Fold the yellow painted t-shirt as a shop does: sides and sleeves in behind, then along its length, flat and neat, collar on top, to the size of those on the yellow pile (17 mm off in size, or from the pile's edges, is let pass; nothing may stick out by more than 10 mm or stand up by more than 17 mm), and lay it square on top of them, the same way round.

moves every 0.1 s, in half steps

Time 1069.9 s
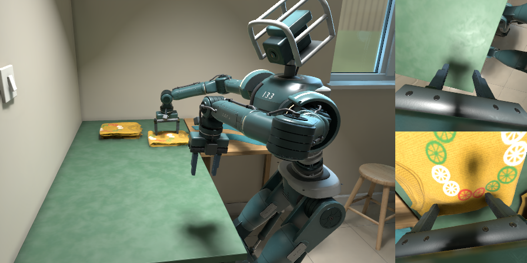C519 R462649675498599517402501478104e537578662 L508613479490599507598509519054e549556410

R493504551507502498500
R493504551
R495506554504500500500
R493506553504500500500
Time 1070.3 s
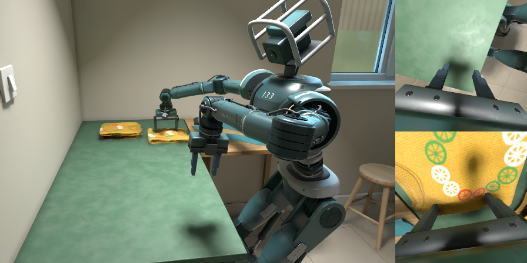C519 R460649685497598520402501478104e534578661 L508613479490599507598509519054e549556410

R493504551507500498500
R494504549
R496504545504500500500
R495504541504502500500
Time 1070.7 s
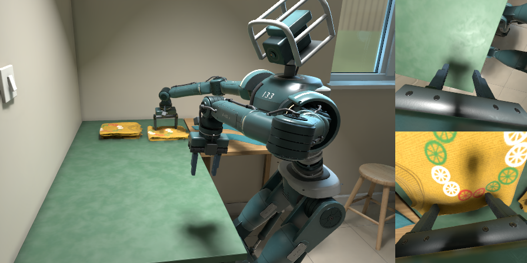C519 R459649695497597523402502478104e531579659 L508613479490599507598509519054e549556410

R495506536505502498500
R494504532505500498500
R498504527
R500506522503500499500
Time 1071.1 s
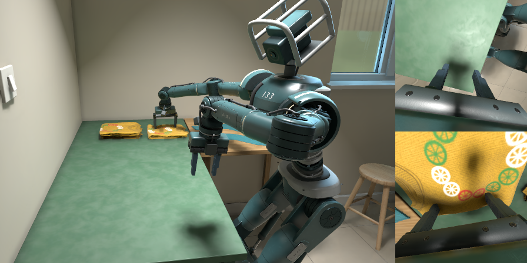C519 R458649701497597525402502479104e526581656 L508613479490599507598509519054e549556410

R499506515
hold
R500504504
hold
R501506503
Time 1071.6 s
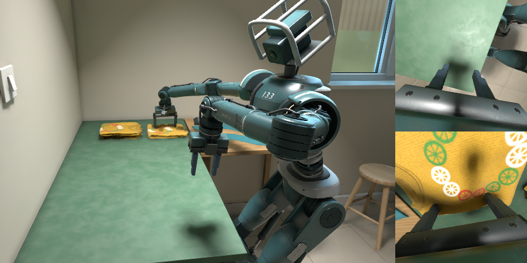C519 R457649702496597525402502479104e525581655 L508613479490599507598509519054e549556410

hold
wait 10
R502498501
R502490501
R500480500
